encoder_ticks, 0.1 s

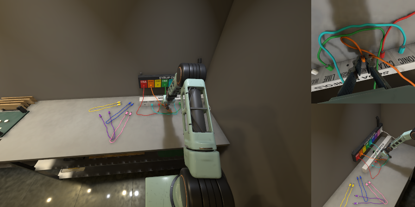R joints 5 57 3 88 -7 6 3, 715 -25 49, 49 0 -87, 0 100 0, 14. Torso joints 416. Base. Head -4 44. Camera -1 129 757, 72 -5 -69, -7 -100 0
2105,2697,2086,3048,1965,2118,2081,14,416,0,0,2048,2003,2548

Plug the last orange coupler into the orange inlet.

2108,2710,2090,3026,1965,2092,2080,0,416,0,0,2048,2005,2550
